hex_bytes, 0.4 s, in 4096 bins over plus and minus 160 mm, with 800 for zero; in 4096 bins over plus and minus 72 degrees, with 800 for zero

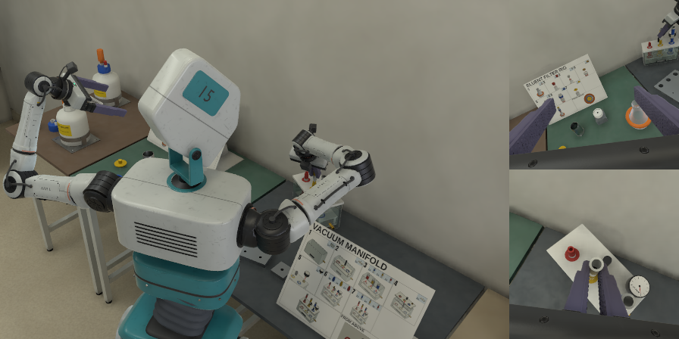R 239 1215 1653, 24 84 48, 89 0 -46, 14. L -442 910 1622, 65 51 57, 55 20 -81, 128. Base. Camera 1416, 1 59 81, 100 -2 0

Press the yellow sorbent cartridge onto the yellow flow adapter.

7AF7FE887800800800FFF800800800800800800000800800800
